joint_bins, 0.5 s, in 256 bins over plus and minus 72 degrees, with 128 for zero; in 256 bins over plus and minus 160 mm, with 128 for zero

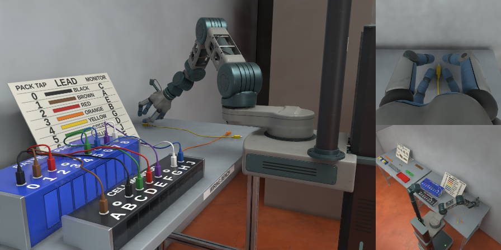R joints -4 45 45 98 -31 -4 102, 754 -223 49, 76 1 -65, -44 -71 -54, 33, tips 0 -26 157, 27 0 157, 0 26 157, -27 0 157. Torso joints 594. Base. Camera -119 1043 360, 45 -87 -23, -89 -46 -1

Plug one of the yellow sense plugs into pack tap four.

128 128 131 129 128 125 127 26 128 129 129 127 128 130 128 127 130 129 128 130 128 128 128 128
